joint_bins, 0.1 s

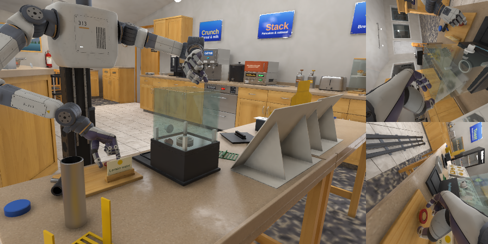R joints 31 45 -71 98 53 -26 -52, 477 -116 814, 48 0 -88, 0 100 0, 35, tips 15 13 124, 15 81 125, 6 44 74, -10 40 66, -21 39 60. L joints 65 56 -67 103 78 -35 -64, 640 186 1121, 76 0 -65, 0 100 0, 25, tips 15 -27 124, 24 -67 125, 6 -67 126, -10 -40 66, -21 -39 59. Torso joints 821. Camera 1266 -516 1174, -70 68 -23, 69 72 4

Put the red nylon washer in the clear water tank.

128 128 128 128 128 128 128 91 128 128 128 128 128 128 128 128 128 128 128 128 128 128 128 128 128 128 128 128 128 128 66 128 128 128 128 128 128 128 128 128 128 128 128 128 128 128 128
